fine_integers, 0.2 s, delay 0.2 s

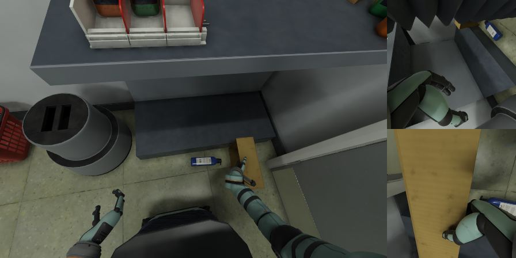R 425 -400 244, 67 -74 -7, -7 4 -100, 0, tips 10 32 104, 16 42 104, 1 43 105. L 333 191 525, 67 35 -65, -49 87 -3, 45, tips 13 -10 104, 17 -68 106, 3 -69 105. Base. Head -11 38. Camera 325 -16 1037, 37 -15 -92, -17 -98 10
42510,-40014,24367,-7437,18638,-17446,0,1021,3157,10424,1554,4215,10399,145,4336,10498,33262,19053,52504,-5965,22077,2308,4519,1278,-1029,10426,1739,-6765,10563,317,-6852,10499,0,0,0,-1958,6603

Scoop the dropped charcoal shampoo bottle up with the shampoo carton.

42452,-38380,24207,-7440,18682,-17411,0,1527,5502,9351,1645,3022,9898,353,3533,10064,33265,19043,52529,-5956,22069,2320,4493,1294,-1037,10428,1735,-6785,10564,327,-6824,10510,8,-11,0,-1954,6603
